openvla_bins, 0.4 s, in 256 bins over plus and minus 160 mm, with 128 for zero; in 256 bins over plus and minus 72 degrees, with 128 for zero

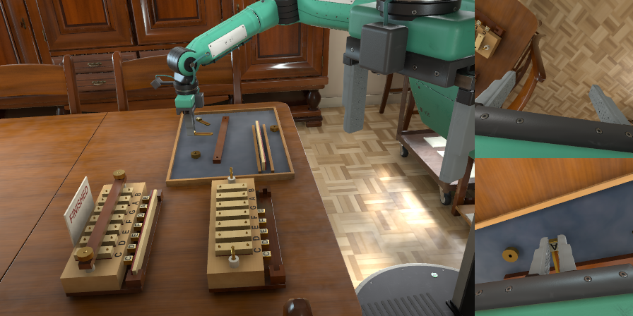R -138 -83 1254, 5 87 48, 9 -49 87, 13. L 154 -17 404, 6 87 48, 48 40 -78, 110. Base. Camera 576, -6 -88 -48

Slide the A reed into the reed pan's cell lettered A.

146 137 103 127 102 114 0 128 128 128 128 128 128 255 128 128 128
